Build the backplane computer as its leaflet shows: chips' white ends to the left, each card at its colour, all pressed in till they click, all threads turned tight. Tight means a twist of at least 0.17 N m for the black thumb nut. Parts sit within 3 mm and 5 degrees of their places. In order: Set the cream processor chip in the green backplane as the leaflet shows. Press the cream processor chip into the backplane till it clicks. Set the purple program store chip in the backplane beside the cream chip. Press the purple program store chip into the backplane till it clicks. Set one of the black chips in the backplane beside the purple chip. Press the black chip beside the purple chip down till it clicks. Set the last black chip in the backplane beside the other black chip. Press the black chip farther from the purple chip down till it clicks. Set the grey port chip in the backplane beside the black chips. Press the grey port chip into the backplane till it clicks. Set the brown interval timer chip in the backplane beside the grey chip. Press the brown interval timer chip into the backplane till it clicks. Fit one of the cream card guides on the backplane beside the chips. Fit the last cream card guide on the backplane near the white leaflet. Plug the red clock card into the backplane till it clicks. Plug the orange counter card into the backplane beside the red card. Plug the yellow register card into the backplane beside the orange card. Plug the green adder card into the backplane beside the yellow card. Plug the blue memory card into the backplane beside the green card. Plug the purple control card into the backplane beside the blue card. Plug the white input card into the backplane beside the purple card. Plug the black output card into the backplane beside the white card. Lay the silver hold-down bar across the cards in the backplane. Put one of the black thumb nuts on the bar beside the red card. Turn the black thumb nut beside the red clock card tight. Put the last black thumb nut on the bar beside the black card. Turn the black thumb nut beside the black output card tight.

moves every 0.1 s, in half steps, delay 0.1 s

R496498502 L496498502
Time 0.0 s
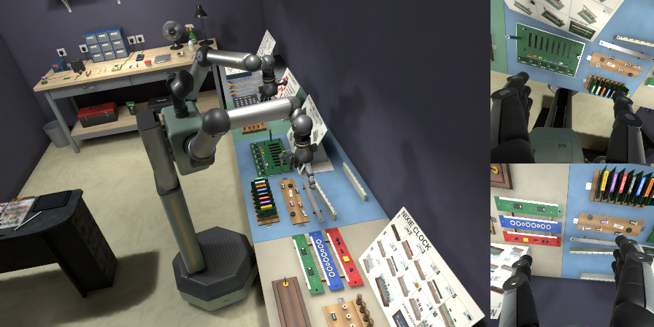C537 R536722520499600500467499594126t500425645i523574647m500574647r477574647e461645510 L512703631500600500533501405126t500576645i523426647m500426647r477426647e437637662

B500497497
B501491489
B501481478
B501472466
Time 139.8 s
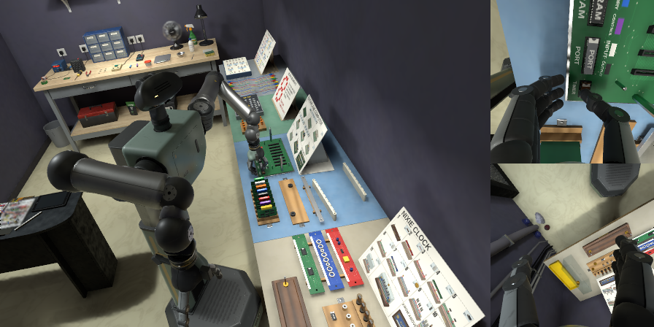C537 R454687370500600501533499594126t500425645i523574647m500574647r477574647e390610409 L485789623502600501599498514029t500525647i523479647m500479647r477479647e443672665

L562480445497444508500t500496497
L572484433495434507500t500492496
L578488428495428507500
L575490431495428507500
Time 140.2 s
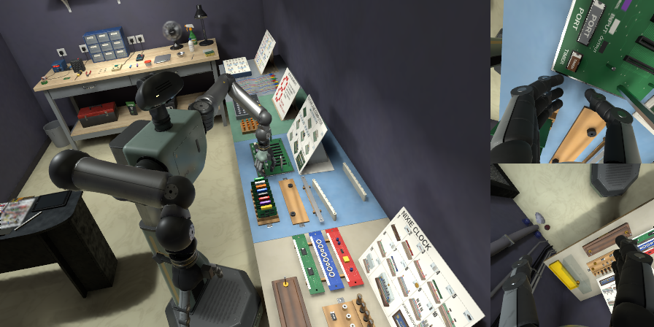C537 R454687370499600501533499594126t500425645i523574647m500574647r477574647e390610409 L498786612497600498587504550032t500528647i523478647m500478647r477478647e459676662

L579488434494426505500t500498499
L579488439493426504500
L581490442492428502500e563504464
L582490448492428502500
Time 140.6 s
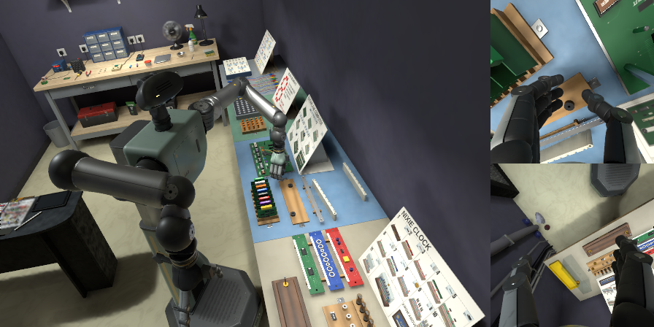C537 R454687370499600501533499594126t500425645i523574647m500574647r477574647e389610409 L516784598495600492548509587029t500524645i523478647m500478647r477478647e476679654

L583488457492428502500
L585490460491426500500
L588490466491426500500
L587490473493428499500
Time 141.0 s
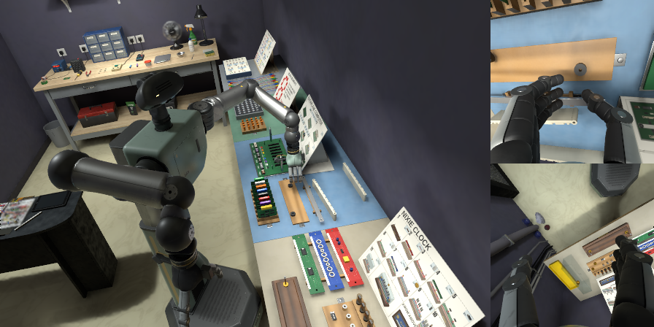C537 R454687370499600501533499594126t500425645i523574647m500574647r477574647e389610409 L535782587501599485496515599029t500524645i523478647m500478647r477478647e487680647

L590488480494428496500
L593488485493428495500e531502469
L595488493493428495500e532502466
L596488500495428494500e536508460
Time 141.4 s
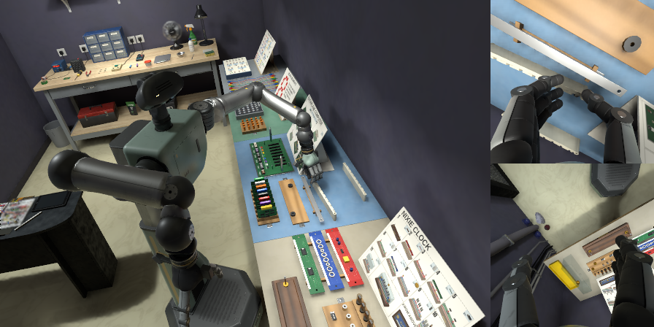C537 R454687370499600501533499594126t500425645i523574647m500574647r477574647e389610409 L555780582511598483445520581029t500524645i523478647m500478647r477478647e495681640

L600490504495426494500e538510455
L600490508495428494500e540508449
L604488511496426493500
L603490509498426492500
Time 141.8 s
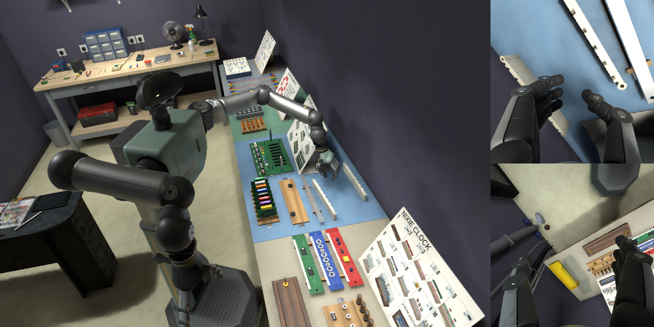C537 R454687370499600501533499594126t500425645i523574647m500574647r477574647e389610409 L577778583523597489412525541029t500524645i523478647m500478647r477478647e503683631

L597494508500430491500
L589500508501436493500
L555520507500458496500
L521536501501482497500
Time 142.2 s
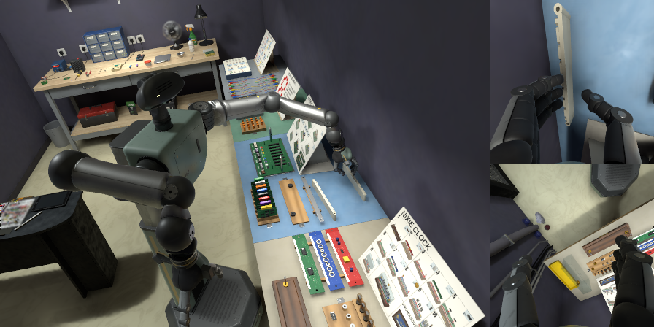C537 R454687370499600501533499594126t500425645i523574647m500574647r477574647e389610409 L599777585530595502405530492029t500524645i523478647m500478647r477478647e513686613

L502526504
hold
hold
L496500500
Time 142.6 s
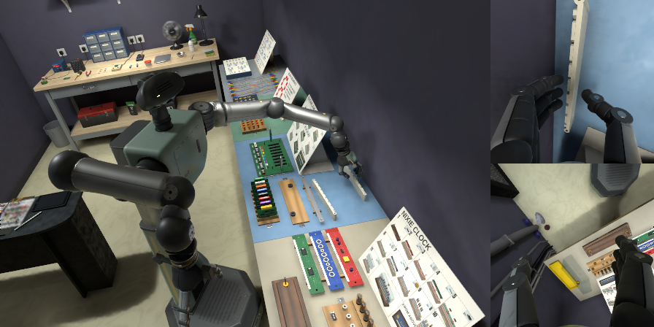C537 R454687370499600501533499594126t500425645i523574647m500574647r477574647e389610409 L603782586531595505406531484029t500524645i523478647m500478647r477478647e514689608

hold
hold
hold
hold
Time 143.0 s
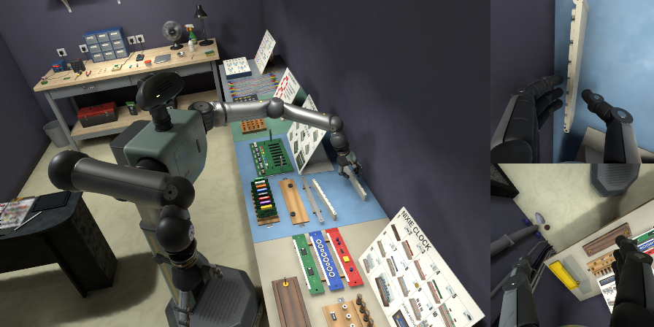C537 R454687370499600501533499594126t500425645i523574647m500574647r477574647e389610409 L602782586531595505406531485029t500524645i523478647m500478647r477478647e514689608

hold
hold
L496498502
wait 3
L506514504500502500500m500501500r500501500
L514532506t500495498i500503499m500503499r500504499
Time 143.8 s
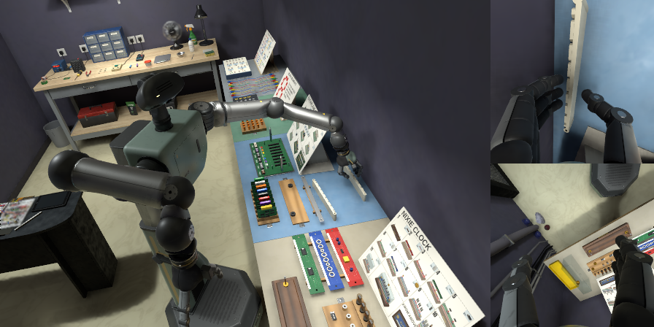C537 R454687370499600501533499594126t500425645i523574647m500574647r477574647e389610409 L602782586531595505406531485029t500524645i523478647m500478647r477478647e514689608

L513540503t500498500i500502500m500502500r500502500
L508534503t500498500
L501520502t500493498i500504499m500504499r500504499
L498506501t500498500i500502500m500503500r500503500
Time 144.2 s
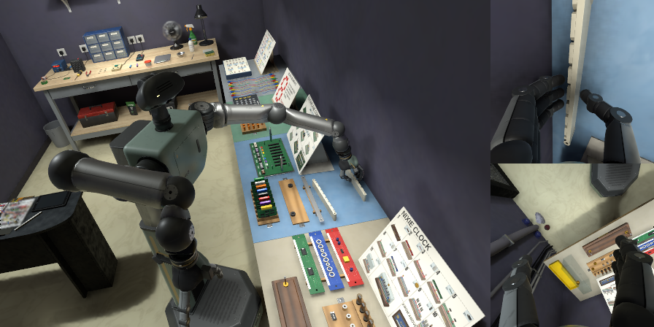C537 R454687370499600501533499594126t500425645i523574647m500574647r477574647e389610409 L605790587531595505406531486024t500522644i523480647m500480647r477480647e516694601

Lt500496501i500505500m500505500r500505500
L496500502t500498501r500504500
Lt500497501i500504500m500505500r500505500
Lt500495500i500505500m500505500r500505500
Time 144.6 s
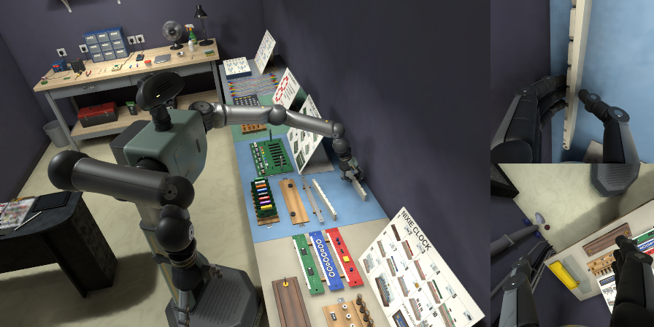C537 R454687370499600501533499594126t500425645i523574647m500574647r477574647e389610409 L605791587531595505406531486016t500518645i523484646m500484647r477484647e516694600

Lt500495500i500505500
Lt500496498i500501499m500501499r500502499
Lt500490496i500504498m500505498r500505498
R496490502e507490501 L496492500t500483491i500507496m500508496r500509496e502490490
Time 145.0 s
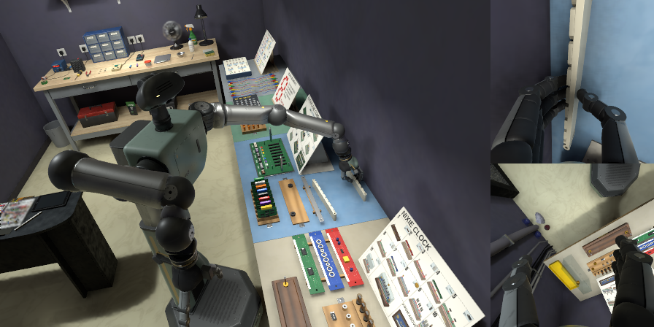C537 R454687370499600501533499594126t500425645i523574647m500574647r477574647e389610409 L605791587531595505406531486011t500516645i523487647m500487647r477487647e516694600

R496478502e507478501 L496478500t500483491i500508496m500509496e502476490
R498464501e506464499 L498462501t500482492i500509497m500510497r500510497e502466490
R496454502e509458500 L497450504t500483492m500509497r500509496e503460492
R496446502e512454505 L496440502e501452497
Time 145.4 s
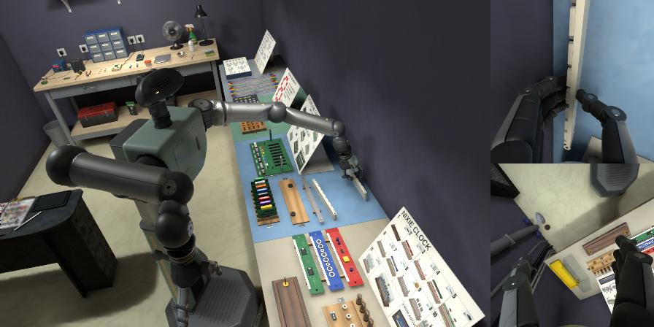C537 R454683370499600501533499594126t500425645i523574647m500574647r477574647e389606409 L605787587531595505406531486008t500514644i523488645m500488646r477488646e516690600

R496450502e511456504 L496446500e503456496
R496458502e509460500 L496456502e502462490
R498458501e508460498 L496460500e502462490
R498460501e508460498 L497458499e502462490
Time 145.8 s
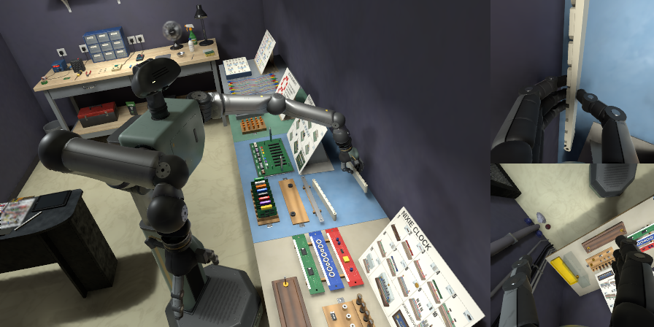C537 R454672370499600501533499594126t500425645i523574647m500574647r477574647e389596410 L605776587531595505406531486008t500514644i523488646m500488646r477489646e516680601

R498460501e508460498 L497456499e502462490
R496460500e508460498 L496458500e502462490
R496458502e508460498 L496458500e502462490
R496458502e508460498 L496456502e502462490
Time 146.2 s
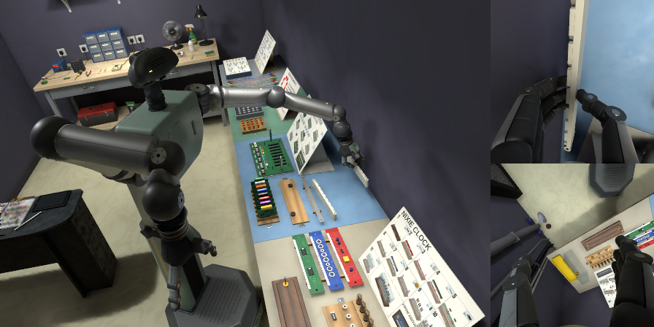C537 R454664370499600501533499594126t500425645i523574647m500574647r477574647e389587410 L605767586531595505406531486008t500514644i523488646m500488646r477489646e516671601

R498456501e509458500 L496454502e502460490
R498462501e507460496 L496462502e503464487
R496476502e505468493 L496474502e503472483
R496490502e505484493 L496486500
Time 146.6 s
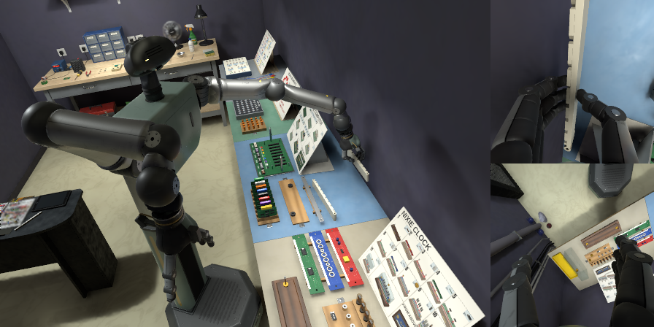C537 R454655370499600501533499594126t500425645i523574647m500574647r477574647e389578410 L606759587531595505406531486008t500514644i523488646m500488646r477489646e516662601

hold
hold
hold
R496496502
